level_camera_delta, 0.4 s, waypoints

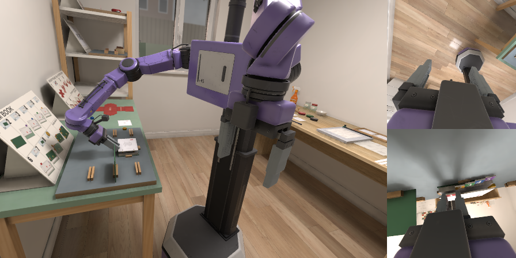R -322 472 837, 68 69 25, -35 0 94, 21. L 114 182 305, 0 100 0, -62 0 78, 94. Base. Camera 1294, 4 38 92, 99 -10 0

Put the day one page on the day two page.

R500506500500500500479 L500500500 B500500500
